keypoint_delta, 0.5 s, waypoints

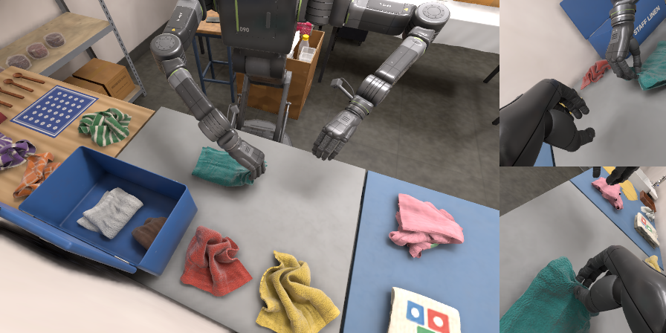R 6 671 426, 0 100 0, 95 0 -32, 2, tips 17 42 122, 21 59 126, 4 58 125, -13 53 122, -28 55 109. L 217 581 437, -28 93 -26, 67 38 64, 22, tips 15 -28 125, 20 -65 125, 4 -66 126, -13 -66 122, -28 -68 109. Base. Camera 1514, 0 84 54, 100 0 0

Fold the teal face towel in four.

R494473501504499499496499502t501519491i499484494m500493497r500500500l500499500 L500500500503502503497498497t500500500i500499500m500500500r500500500l500501500 B500500500
